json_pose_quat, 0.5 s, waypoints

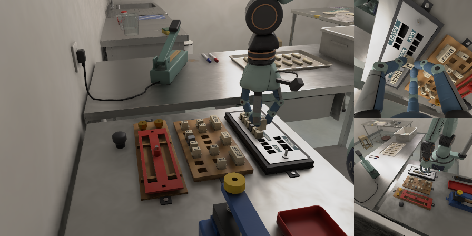R 317 -88 79, -6 0 -100, 99 10 -6, 12, tips 0 -24 148, 7 6 146, -7 6 145. Base. Camera 560 527 420, -6 -89 -46, -100 8 -3
{"arm": {"position": [0.317, -0.088, 0.079], "rotation": [0.023, -0.670, -0.741, 0.022], "gripper": 0.012, "thumb": [0.000, -0.024, 0.148], "index": [0.007, 0.006, 0.146], "middle": [-0.007, 0.006, 0.145]}, "base": [0.000, 0.000, 0.000]}

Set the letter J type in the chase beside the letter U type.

{"arm": {"position": [0.315, -0.088, 0.068], "rotation": [0.024, -0.670, -0.742, 0.024], "gripper": 0.000, "thumb": [0.000, -0.013, 0.144], "index": [0.002, 0.002, 0.142], "middle": [-0.002, 0.001, 0.142]}}
